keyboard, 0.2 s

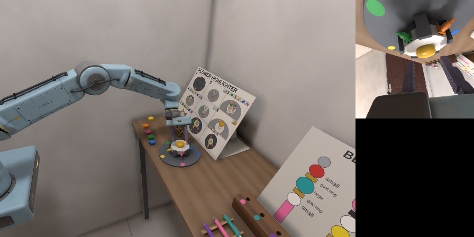R 2 523 719, 13 79 -61, 99 -5 15, 45. Base. Camera 596, 2 51 86, 100 -3 0

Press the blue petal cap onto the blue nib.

> a16 r4 w11 i8 e8 l6
